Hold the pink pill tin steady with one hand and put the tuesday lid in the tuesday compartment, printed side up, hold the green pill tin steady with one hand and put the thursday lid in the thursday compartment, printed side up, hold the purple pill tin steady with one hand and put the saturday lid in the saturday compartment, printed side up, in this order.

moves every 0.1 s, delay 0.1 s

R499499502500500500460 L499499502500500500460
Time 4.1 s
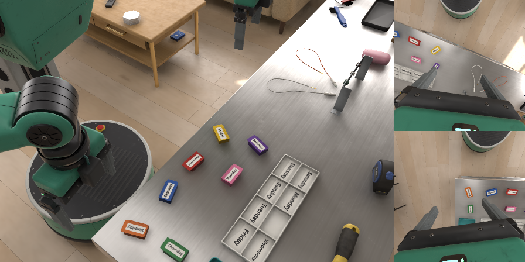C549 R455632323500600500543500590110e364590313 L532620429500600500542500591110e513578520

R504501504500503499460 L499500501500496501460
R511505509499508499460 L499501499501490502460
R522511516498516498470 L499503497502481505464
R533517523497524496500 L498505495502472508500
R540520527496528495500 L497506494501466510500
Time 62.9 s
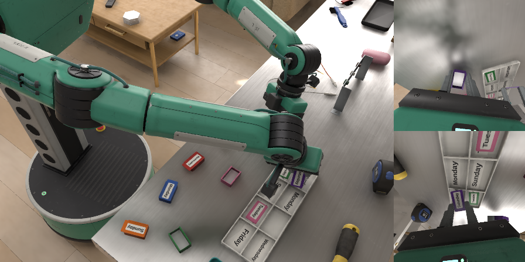C549 R564669362541588524417525549027e450605361 L550676395478594473541483410030e508612486

R507497508501507497500
hold
hold
hold
hold
hold
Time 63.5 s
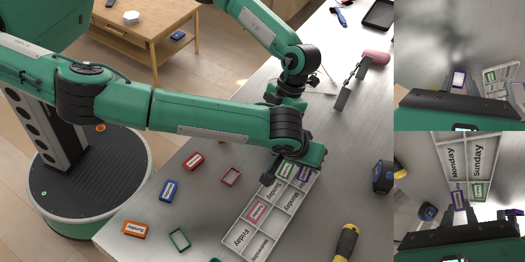C549 R568669365546586521423527557027e450604362 L550676395478594473541483410030e508612486

R497498502
hold
hold
hold
R498501500
R498504500500501500500
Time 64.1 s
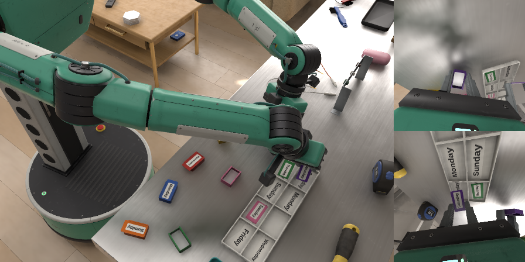C549 R568669365546586521423527557027e450604362 L550676395478594473541483410030e508612486

R498508500
R498510500499501500500
R498509500
R498505501
R498502501500500499500
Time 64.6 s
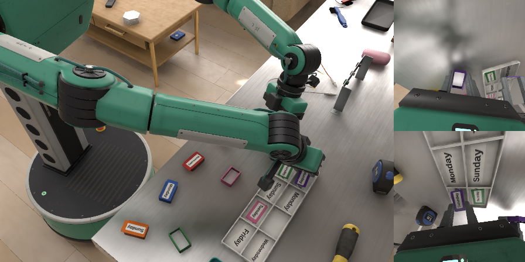C549 R568674364546586520423528558027e451607363 L550676395478594473541483410030e508612486

R498499501
hold
hold
R498498501500500500509
hold
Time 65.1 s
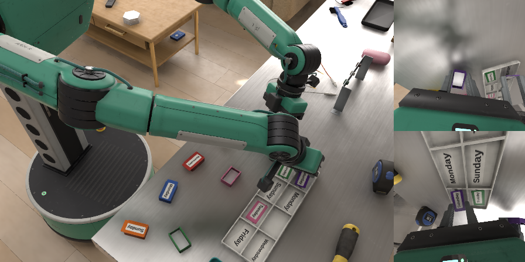C549 R568674364547586520423528558028e450607363 L550676395478594473541483410030e508612486

R498499501
hold
hold
hold
R498494501
R496488501 L498499501501502499500
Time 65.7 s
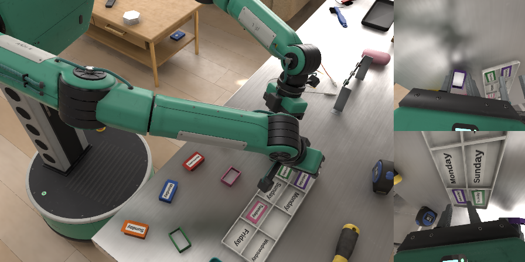C549 R568674364547586520423528558036e451607363 L550676395478594473541483410030e508612486

R489480498500500502500 L496498500503508497500
R480475494500501504500e492477487 L494498497506515494500
R467475487499501507500 L493498495509522490500
R456479483499501510500 L492498494510527487500
R451482481500501512500 L492498495509529486500
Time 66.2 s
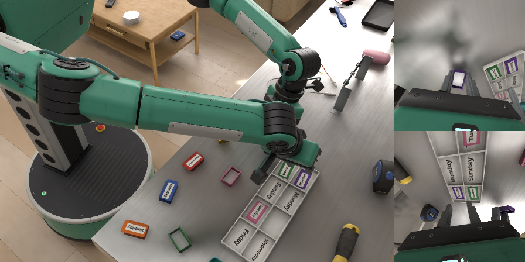C549 R560665361542589519423524559036e445596355 L549676393482597485520489403030e504611477

R450484482499501512500 L492499496507530486500
R450484482499501512500 L493498496504531490500
R451484483499501513500 L492499495501531495500
R455485484499500512500 L492500495500530498500
R462488486499500510500 L493500495500530499500
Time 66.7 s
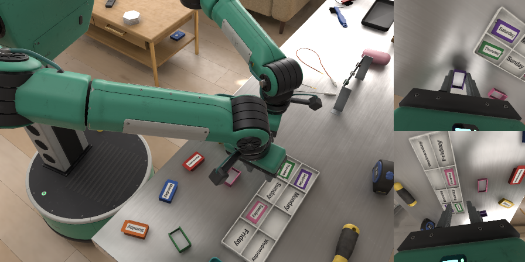C549 R534656351523596517421508560036e430581341 L545675390499600500462500407030e500607471

R475492491500500507500 L493502496500528500500
R488496497 L494505497500524500500
L496507499499515500500
L498506500499507500500
R499498501 L499504502
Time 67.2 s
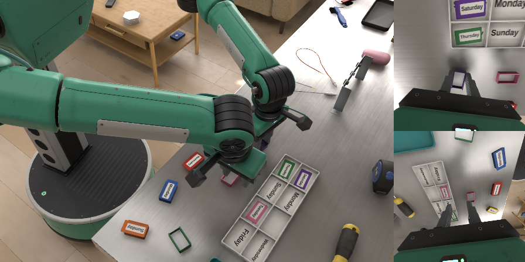C549 R523653346513598517420500560036e424578337 L542678387500600500425500434030e499609469

L498502502
hold
L499499502
hold
L499499502
hold
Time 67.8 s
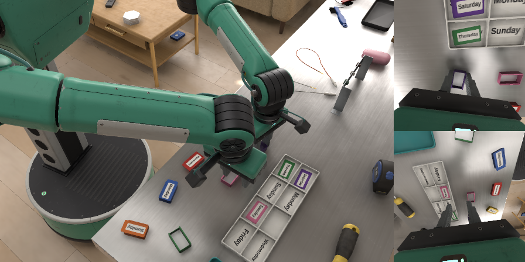C549 R523652346513598517420500560036e424577337 L542680386500600500424500435030e499610469

hold
R500499502 L499499503
hold
hold
R500499501
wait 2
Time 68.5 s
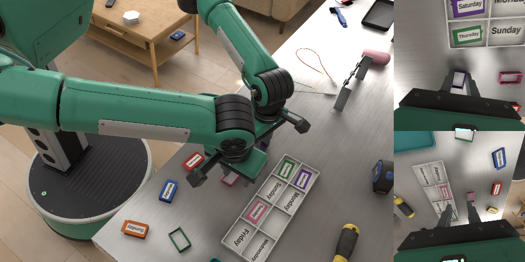C549 R523653346513598517420500560036e424578337 L542680387500600500424500435030e499610469

L499499502500500500514
hold
hold
hold
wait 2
L499496502
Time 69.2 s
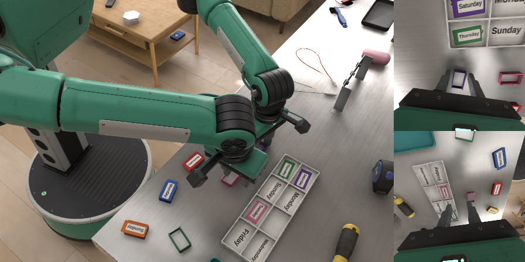C549 R523653346513598517420500560036e425578337 L542680387500600500424500435044e499610469

L499490502
L498480503
L498470504
L496461508
L493453512
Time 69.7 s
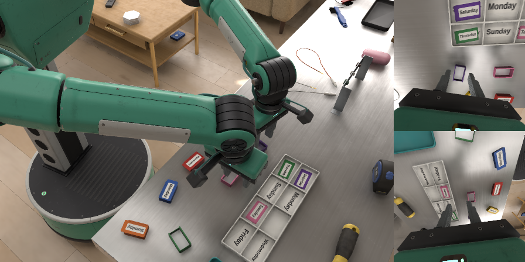C549 R523653346513598517420500560036e424578337 L542670387501600500424500435044e500605471

L492456514
L493466512
L496480508
L498492504
L499498501
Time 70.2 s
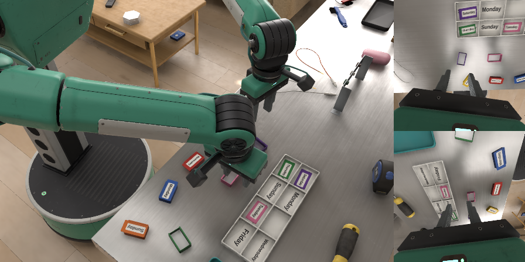C549 R523652346513598517420500560036e424578337 L539653392501600500424500436044e505594480

hold
hold
hold
hold
L499499502
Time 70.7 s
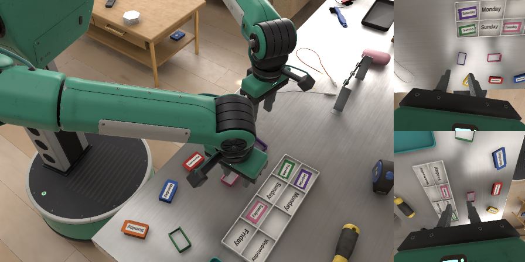C549 R523653346513598517420500560036e425578337 L539653392500600500424500435044e505594480

hold
hold
hold
hold
hold
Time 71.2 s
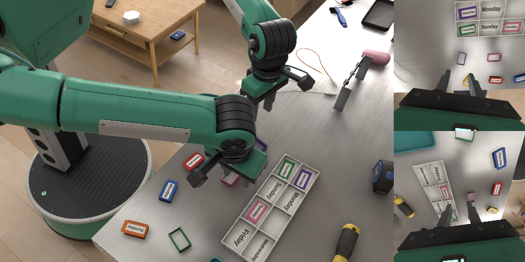C549 R523653346513598517420500560036e425578337 L539653392500600500424500436044e505594480

done
